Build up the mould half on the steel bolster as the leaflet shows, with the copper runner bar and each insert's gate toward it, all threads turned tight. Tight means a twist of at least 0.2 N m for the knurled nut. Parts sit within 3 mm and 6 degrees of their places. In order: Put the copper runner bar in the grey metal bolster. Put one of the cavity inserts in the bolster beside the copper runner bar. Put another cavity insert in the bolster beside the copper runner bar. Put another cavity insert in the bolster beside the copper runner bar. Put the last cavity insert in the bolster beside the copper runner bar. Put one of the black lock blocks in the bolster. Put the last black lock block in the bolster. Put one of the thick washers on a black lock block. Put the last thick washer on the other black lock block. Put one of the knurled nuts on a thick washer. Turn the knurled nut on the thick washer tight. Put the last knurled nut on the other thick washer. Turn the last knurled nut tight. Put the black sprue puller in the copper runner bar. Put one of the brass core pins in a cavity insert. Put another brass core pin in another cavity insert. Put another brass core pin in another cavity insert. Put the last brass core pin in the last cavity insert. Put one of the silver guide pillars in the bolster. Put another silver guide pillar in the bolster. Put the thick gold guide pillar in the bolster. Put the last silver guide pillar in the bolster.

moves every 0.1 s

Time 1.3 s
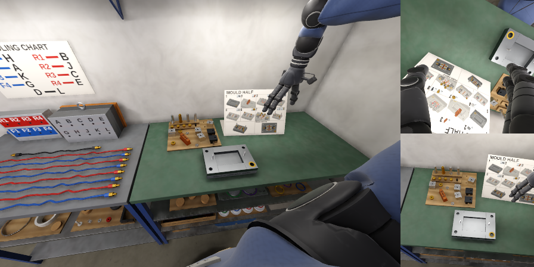C541 R602582399500600500410500456153t500408677i515590678m485590678e655477304 E473540

R504498506 B495508500
R505499507 B494509500
R505499508 B494509500
R505498507 B494509500
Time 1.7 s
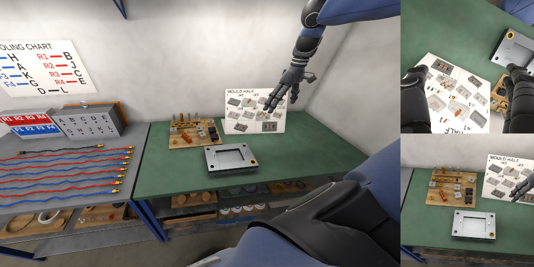C540 R604582402500600500410500456153t500408677i515590678m485590678e654477306 E473540

R505498508 B494510500
R505499508 B494510500
R504498507 B494509500
R505498508 B495509500
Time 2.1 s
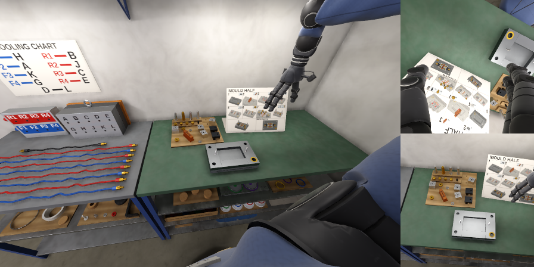C540 R606582406500600500410500456153t500408677i515590678m485590678e653476308 E473540

R505498507 B495509500
R504499507 B495509500
R504498506 B495508500
R504498506 B495508500
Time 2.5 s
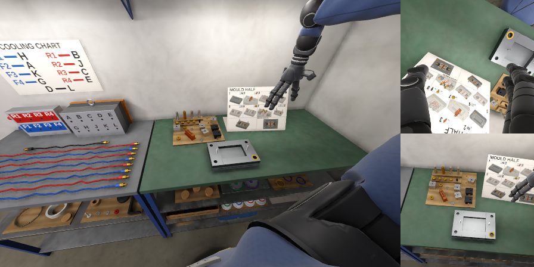C540 R609582410500600500410500456153t500408677i515590678m485590678e652476310 E473540

R504498505 B495507500
R503498505 B496506500
R503498505 B496506500
R502499504 B497505500
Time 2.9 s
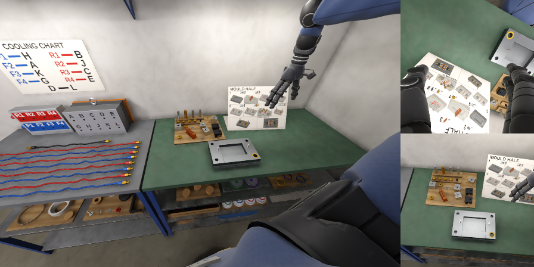C540 R610582413500600500410500456153t500408677i515590678m485590678e651476312 E473540

R501498502 B497504500
R501498502 B498504500
R502498501 B498503500
hold
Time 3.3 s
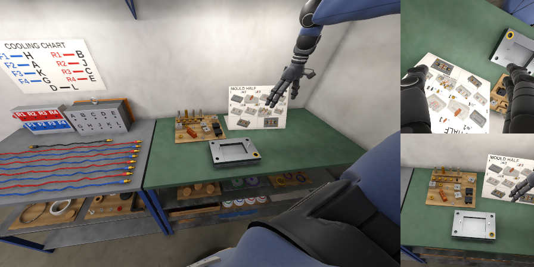C540 R611582414500600500410500456153t500408677i515590678m485590678e650476312 E473540

R500499499 B499501500
hold
hold
hold
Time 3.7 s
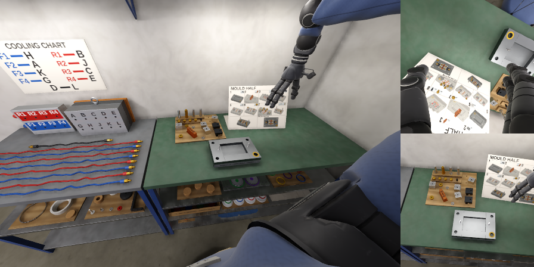C540 R611582414500600500410500456153t500408677i515590678m485590678e650476312 E473540

hold
hold
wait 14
R489496499t500504500i500496500m500496500e491491504
R478495500500499500500t500512500i500488500m500488500e481482507
